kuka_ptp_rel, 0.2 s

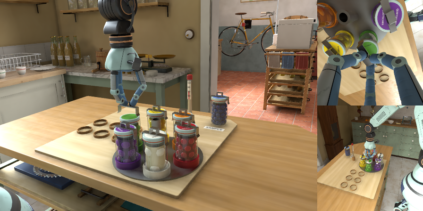R joints 9 13 118 1 44 -129, 409 -62 162, 1 -1 -100, -50 87 -1, 12, tips 0 -17 146, 6 4 142, -16 10 146. Torso joints 318. Base. Camera -143 -511 366, 81 51 -30, 52 -85 -4

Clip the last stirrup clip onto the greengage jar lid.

PTP_REL {A1 0.05, A2 0.37, A3 0.08, A4 -0.03, A5 -0.44, A6 0.98}
GRIP(0.4)
